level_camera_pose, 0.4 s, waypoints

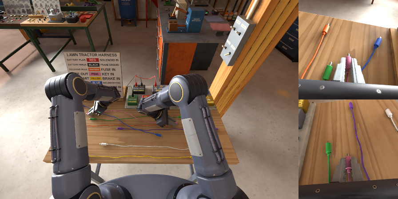R 146 673 407, 76 65 -4, -6 1 -100, 11. L -368 673 477, -75 65 -9, -12 -1 99, 11. Base. Head 0 49. Camera 692, 0 75 66, 100 0 0
R537668352576565496494501400011 L408668369425565491488499599011 B500500500 E500500

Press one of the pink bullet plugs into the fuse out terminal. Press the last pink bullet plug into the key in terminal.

R536656354564577497486508401000 L415656370437577492478492597000 E499500
